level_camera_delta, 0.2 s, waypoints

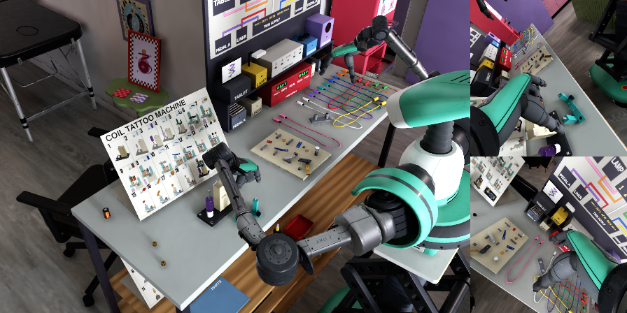R 363 752 1330, 0 100 -1, -85 0 53, 96, tips 15 -12 123, 21 106 124, 4 106 125, -13 107 122, -28 104 102. L 34 923 933, 1 100 1, -68 2 -73, 69, tips 15 10 124, 15 -103 124, 7 -44 74, -10 -40 66, -22 -39 59. Base. Camera 1950, 0 65 76, 100 0 0

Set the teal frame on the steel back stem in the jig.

R500500500 L502522500500501501499t500500500i500500500m500500499r500499499l500500500 B500500500
